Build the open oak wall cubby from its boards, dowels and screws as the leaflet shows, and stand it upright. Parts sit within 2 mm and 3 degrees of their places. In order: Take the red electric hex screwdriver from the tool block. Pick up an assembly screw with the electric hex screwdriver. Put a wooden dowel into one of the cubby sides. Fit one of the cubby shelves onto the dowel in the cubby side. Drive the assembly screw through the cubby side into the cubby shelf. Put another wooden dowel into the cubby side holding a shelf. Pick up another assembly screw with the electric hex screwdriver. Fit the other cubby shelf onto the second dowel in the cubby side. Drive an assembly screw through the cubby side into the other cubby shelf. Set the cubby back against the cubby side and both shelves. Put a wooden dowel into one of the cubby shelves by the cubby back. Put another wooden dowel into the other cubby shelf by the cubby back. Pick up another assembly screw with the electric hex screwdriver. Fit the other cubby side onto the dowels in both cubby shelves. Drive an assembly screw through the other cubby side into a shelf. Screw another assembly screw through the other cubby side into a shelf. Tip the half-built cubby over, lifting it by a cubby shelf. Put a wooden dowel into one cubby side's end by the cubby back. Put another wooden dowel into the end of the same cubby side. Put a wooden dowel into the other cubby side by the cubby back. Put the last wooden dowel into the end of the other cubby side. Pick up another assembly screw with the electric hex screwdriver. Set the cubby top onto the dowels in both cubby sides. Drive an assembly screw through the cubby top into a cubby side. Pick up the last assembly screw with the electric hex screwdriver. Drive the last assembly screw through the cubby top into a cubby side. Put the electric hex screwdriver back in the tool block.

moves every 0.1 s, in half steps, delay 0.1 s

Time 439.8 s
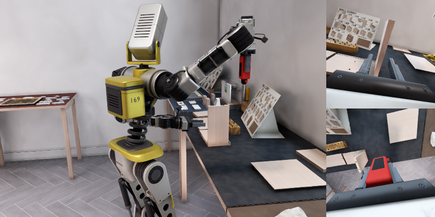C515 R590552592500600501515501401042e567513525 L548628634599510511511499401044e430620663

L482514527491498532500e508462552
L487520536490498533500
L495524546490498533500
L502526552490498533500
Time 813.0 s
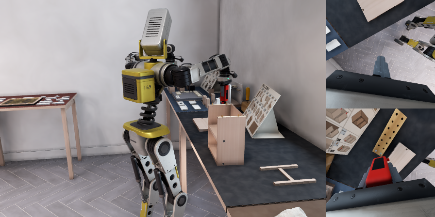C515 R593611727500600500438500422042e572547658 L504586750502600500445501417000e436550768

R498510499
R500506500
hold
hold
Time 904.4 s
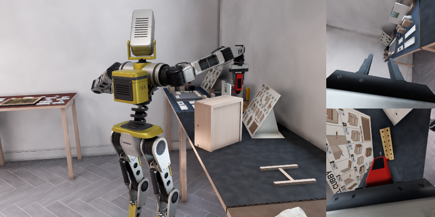C515 R613587708500600501401500488042e577536645 L479596775553500585500600500044e379590738

R552450418
R551450420
R550452424
R546454429
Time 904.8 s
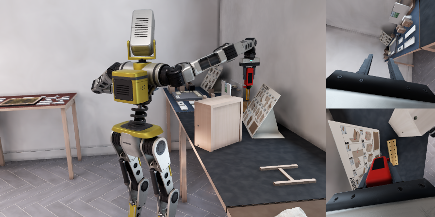C515 R625577690500600501401500488042e579533635 L479597775553500585500600500044e379590737

R535464443
R524476463
R512488484
hold
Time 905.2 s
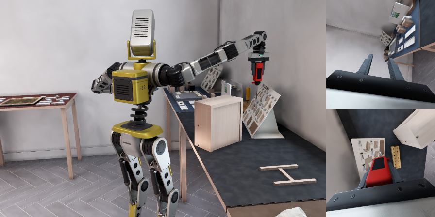C515 R633569677500600501401500488042e579531632 L479596775553500585500600500044e379590738

hold
hold
hold
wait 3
B496500496
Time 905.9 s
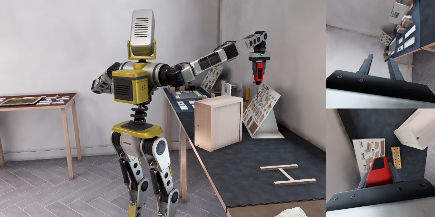C515 R633569677500600500401500488042e579531632 L479597775553500585500600499044e379590738

B486500485
B472501470
R498496490 L500496494 B458502457
B448502447
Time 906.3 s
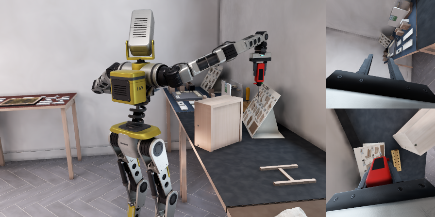C515 R631569665500600500400500493042e575531622 L482597770557501582500600499044e380590736

B443503440
R498496499 B442503438
B445503441
B452503449
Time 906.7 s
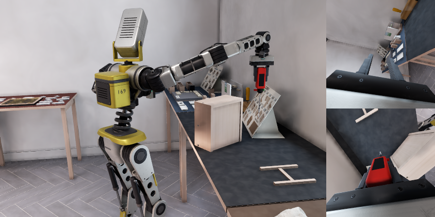C515 R616569614500600501401500511042e553531582 L488596744570500571500600499044e382590730

B462502460
R500498506 B475501474
B490500488
R503500508 L502502504 B506500488
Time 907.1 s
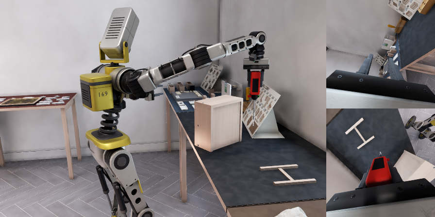C515 R599569581501600501403501523042e533531557 L489596726579500562500600500044e382590726

B521500475
R503502500 B532499458
R502502494 L504502498 B537498448
B536498448
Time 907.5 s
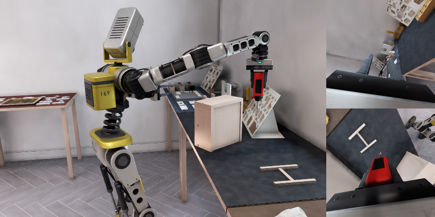C515 R603569573501600500405501531042e536531554 L504596725583500555500600499044e397590733

B528498458
B516499476
R496494502 L494498500
hold
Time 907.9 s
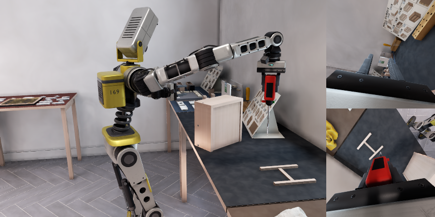C515 R609569556500600500409500543042e539531546 L530597720590501544500600499044e425590741

L496498502
hold
hold
R499498502
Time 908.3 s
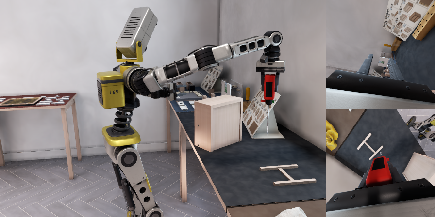C515 R608569556500600500409500542042e539531546 L529597720590500545500600499044e424590741

hold
hold
hold
L504500483500502500500
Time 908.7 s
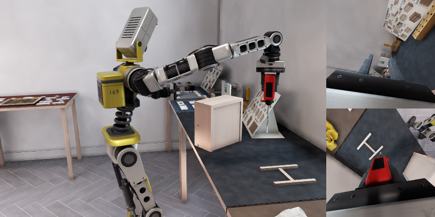C515 R608569556500600500409500542042e539531546 L529596720590500545500600499044e424590741

L509500462500504500500
L514502435500508500500
L518502415500510500500
L518502402500510500500
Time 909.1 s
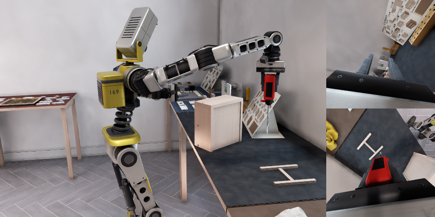C515 R608569556500600500409500542042e539531546 L531597710591500540500600499044e428596739

L515502397500510500500e559560453
L513504395500510500500e558556447
L515504394500512500500e557552440
L515504394500512500500e556548435
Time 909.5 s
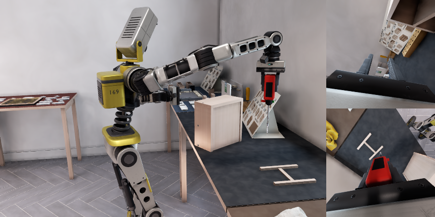C515 R608569556500600500409500542042e539531546 L535597687594500533500600499044e441609728

L513502395501510498500e554542431
L513502395501510498500e551536428
L516504395500512500500e549528428
L519504395500512500500e547522427
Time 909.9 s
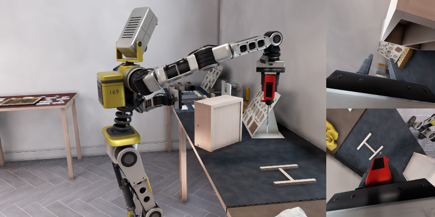C515 R608569556500600500409500542042e539531546 L538598663597500526500600500044e453619713

L521502396500512500500e544516427
L528502397500514500500e543510429
L534502400500516500500e543502434
L541504406499518502500e544494443
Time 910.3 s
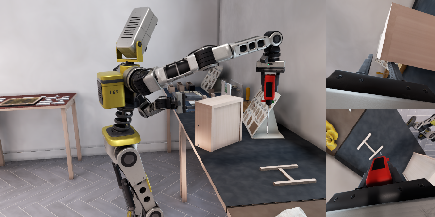C515 R608569556501600500409500542042e539531546 L544599640599500517500600500044e463623696

L549504421500516500500e540488453
L547502445500512500500e532486469
L537500469500510500500
L520500486
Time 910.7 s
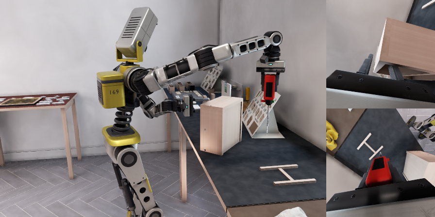C515 R608569556501600500409500542042e539531546 L553599625600500507500600500044e471621685

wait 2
L500500500
L500500503
L498500511
L495500522
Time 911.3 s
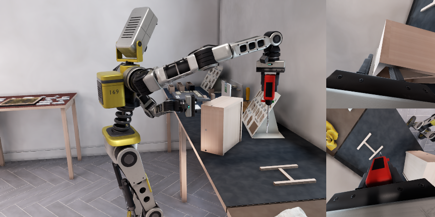C515 R608569556500600500409500542042e539531546 L555599624600500505500600501044e473620685

L491500532
L490500539
L486500546
L482500548
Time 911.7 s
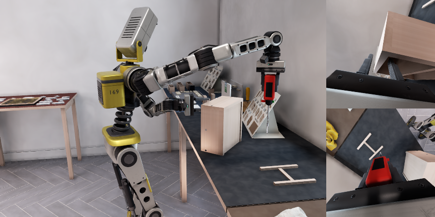C515 R608569556500600500409500542042e539531546 L554599630600500505500600500044e470620691

L485500539
L491500529
L494500516
hold
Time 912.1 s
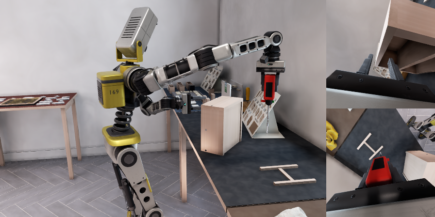C515 R608569556500600500409500542042e539531546 L551599639600500505500600500044e466620699

hold
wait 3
L497500500
hold
hold
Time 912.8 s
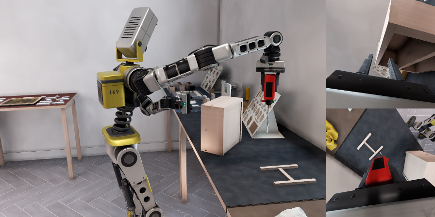C515 R608569556500600500409500542042e539531546 L550599640600500505500600500044e465620699

hold
L487492494500506500500
L472484486500514500500e497492521
L461476472500524500500
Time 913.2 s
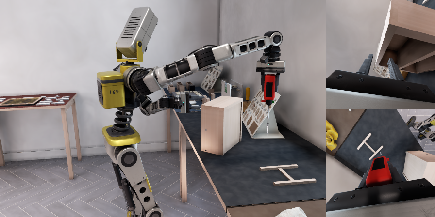C515 R608569556500600500409500542042e539531546 L548598639600500502500600500044e465620700

L457470461500532500500
L461466448500536500500
L468464439498538499500
L478464431498538499500
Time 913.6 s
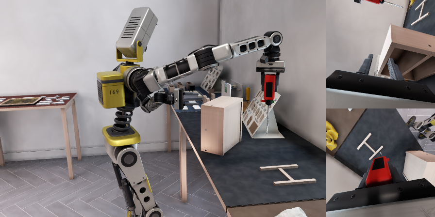C515 R608569556500600500409500542042e539531546 L539591629597500477500600500044e465617706

L483466428500538500500
L487466423500538500500e552464498
L490464420500538500500
L488466421500536500500
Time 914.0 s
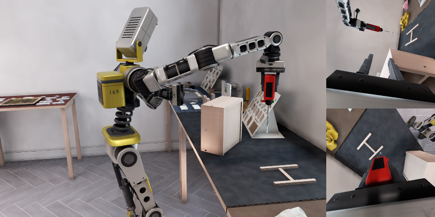C515 R608569556500600500409500542042e539531546 L536584612587499450500600500044e474612706

L488468429500534500500
L486474446500526500500
L489480464500518500500
L493490483502510501500
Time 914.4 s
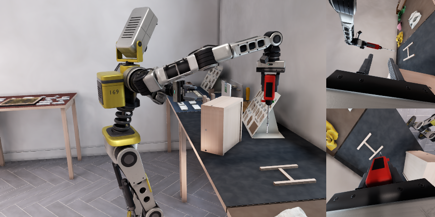C515 R608569556500600500409500542042e539531546 L533577598574500432500600500044e484604703

hold
L499500502
hold
B501500501
B509500507
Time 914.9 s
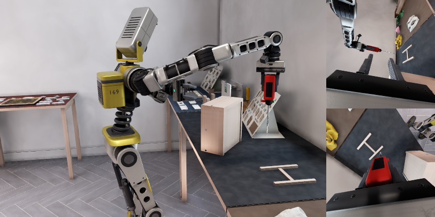C515 R608569556500600500409500542042e539531546 L533577597572500430500600500044e486602703

B524500517
B539501528
R508502507 B549502534
R503500505 B550502535
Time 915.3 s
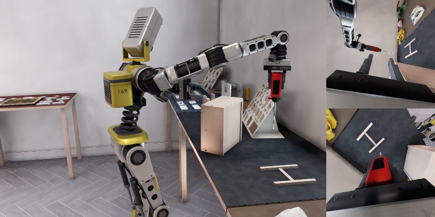C515 R623569572501600501407500537042e551531554 L545577608576500435500600500044e490602708

B544501531
B531500523
B514500511
R494494495 L495498496
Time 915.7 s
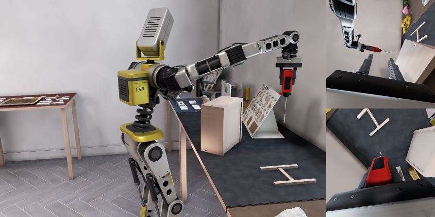C515 R643570595500600500404500528042e574531574 L562577624581501442499600500044e499602721

hold
R497496497
hold
hold
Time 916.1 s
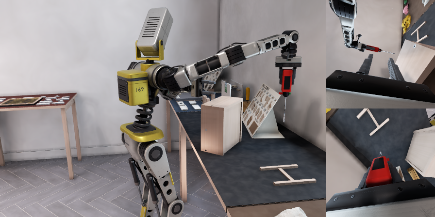C515 R642569594500600500404500529042e574531574 L561577623581500442500600500044e499602721

hold
hold
hold
L487498512
L471498525501500498500
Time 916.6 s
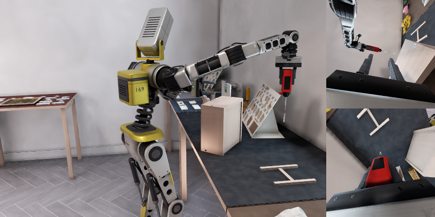C515 R642569594500600500404500529042e574531574 L561577624581500442500600500044e499602721

L459512541
L451532553
L453554557
L463570552
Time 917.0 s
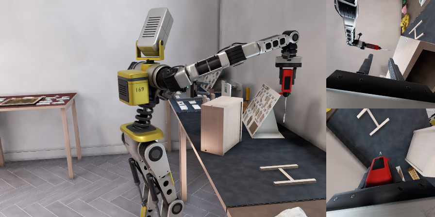C515 R642569594500600500404500529042e574531574 L553580632581500442500600501044e489604730

L487578536
L508574518
L524552500499500502500
L528526489
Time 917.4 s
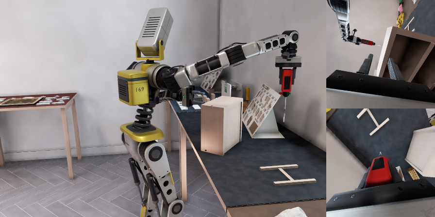C515 R642569594500600500404500529042e574531574 L549596640581500442500600501044e471610735

L519508490
L505502497
hold
hold
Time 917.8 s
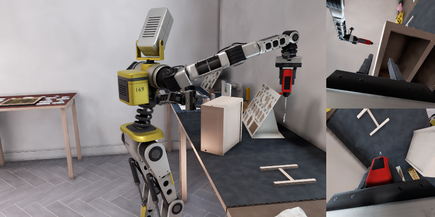C515 R642569594500600500404500529042e574531574 L553599639581500442500600500044e472612732

L509498492
L522498484
L530500478498500499500
L534500476
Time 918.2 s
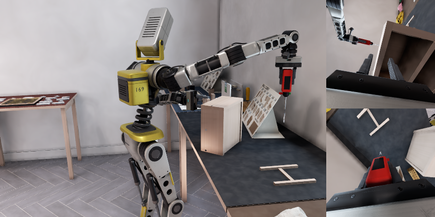C515 R642569594500600500404500529042e574531574 L555599637581500442500600500044e475612730

L534498476
L530498478
L524500481
L520500486
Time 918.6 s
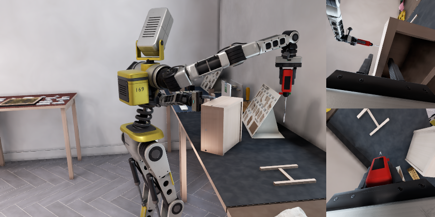C515 R642569594500600500404500529042e574531574 L563599632581499442500600499044e482613725

L512500492
hold
hold
L499500502501500498460
L500500500501500498460
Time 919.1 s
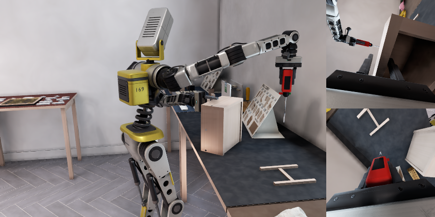C515 R642569594500600500404500529042e574531574 L566599630581499442500600499044e484613723

L500500500500500500460
hold
hold
hold
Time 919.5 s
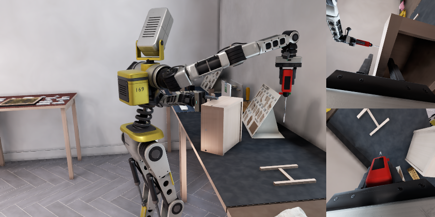C515 R642569594500600500404500529042e574531574 L566599630581499442501600500044e484613723

L498500499500500500465
hold
hold
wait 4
R488492514500494500500
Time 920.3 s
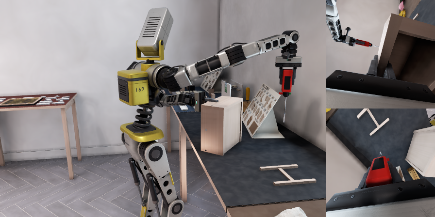C515 R642569594500600500404500529042e574531574 L566599630581500442500600500016e485613723

R475484529500488500500
R460472547500482500500
R446464562500478500500
R440458573500478500500
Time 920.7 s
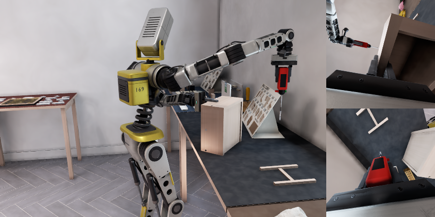C515 R637566600500600500402500521042e573529571 L566599630581500442500600500016e485613723

R439454574502480501500
R438452576502482501500
R438452576500482500500
R439452574500484500500
